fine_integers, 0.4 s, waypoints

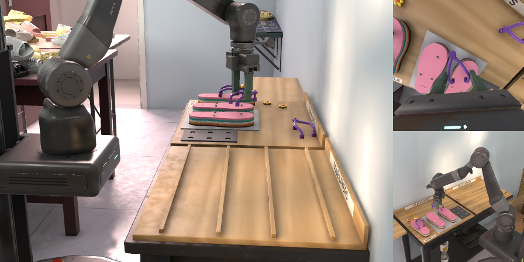R 519 213 100, 0 0 -100, 55 -84 0, 54. Base. Camera 531 -1320 459, -9 95 -30, 100 9 -1
51860,21336,9957,30111,8949,4,5428,0,0,0

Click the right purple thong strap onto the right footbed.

47274,18382,9492,31391,889,-32,4474,4,-6,2
